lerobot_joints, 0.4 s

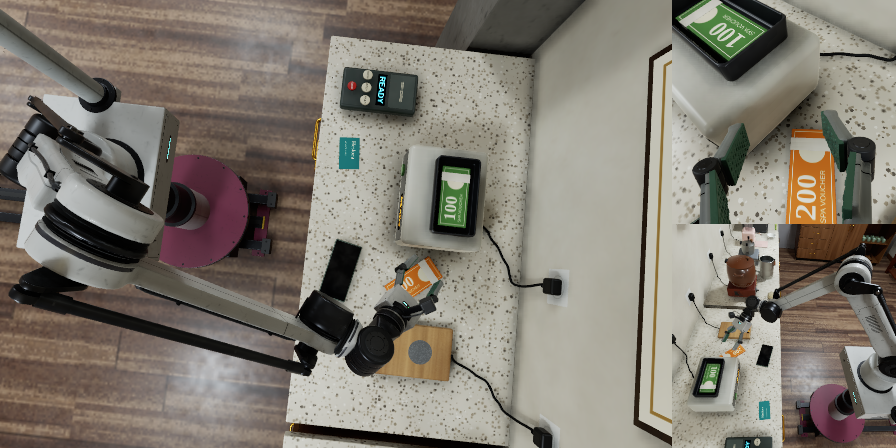R joints 24 46 134 52 78 99, 808 -142 135, 51 62 -60, 77 -64 0, 68. Torso joints 348. Base. Camera 592 -135 1039, 1 9 -100, 99 11 1
{"j1.pos": 24.4, "j2.pos": 45.9, "j3.pos": 134.3, "j4.pos": 51.8, "j5.pos": 78.1, "j6.pos": 99.4, "grip.pos": 54, "t1.pos": 348.5, "forward.pos": 0.0, "left.pos": 0.0, "turn_left.pos": 0.0}

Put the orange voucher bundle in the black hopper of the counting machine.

{"j1.pos": 26.8, "j2.pos": 48.2, "j3.pos": 142.0, "j4.pos": 51.9, "j5.pos": 71.8, "j6.pos": 104.2, "grip.pos": 54, "t1.pos": 348.5, "forward.pos": -0.1, "left.pos": 0.0, "turn_left.pos": 0.0}
